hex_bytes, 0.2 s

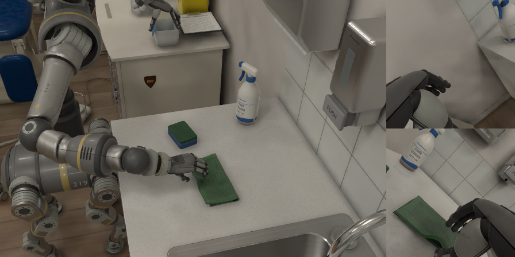R 9 877 831, 41 90 14, 85 -43 30, 35, tips 13 15 104, 18 63 105, 4 63 105, -11 64 102, -23 65 92. L -98 689 1376, 0 100 0, -97 0 -24, 81, tips 13 10 103, 18 -89 104, 3 -89 105, -11 -90 102, -24 -88 86. Camera 917, 0 65 76, 100 -1 0

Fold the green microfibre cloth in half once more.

7F27F46E893880D8258F2800800800800800800800800800800800800800800800800800800800800800000800800800800800800800800800800800800800800800
